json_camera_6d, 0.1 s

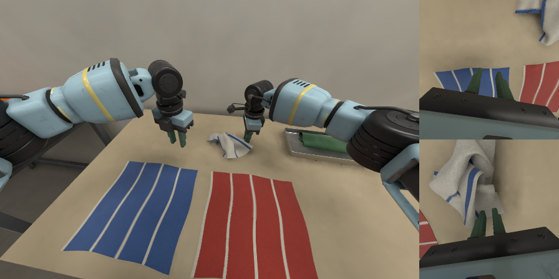R 160 -3 604, -1 73 69, 7 -68 73, 15. L -107 7 476, 0 73 68, 90 31 -32, 30. Base. Head 0 43. Camera 1289, 0 -73 -68
{"right": {"position": [0.160, -0.003, 0.604], "rotation": [-0.998, -0.052, 0.041, 0.065, -0.685, 0.726], "gripper": 0.015}, "left": {"position": [-0.107, 0.007, 0.476], "rotation": [0.444, -0.612, 0.655, 0.896, 0.306, -0.322], "gripper": 0.030}, "base": [0.000, 0.000, 0.000], "head": [-0.001, 0.752]}

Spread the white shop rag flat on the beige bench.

{"right": {"position": [0.159, -0.009, 0.597], "rotation": [-0.998, -0.053, 0.041, 0.066, -0.683, 0.728], "gripper": 0.044}, "left": {"position": [-0.107, 0.007, 0.476], "rotation": [0.444, -0.612, 0.654, 0.896, 0.306, -0.322], "gripper": 0.030}, "base": [0.000, 0.000, 0.000], "head": [-0.001, 0.755]}
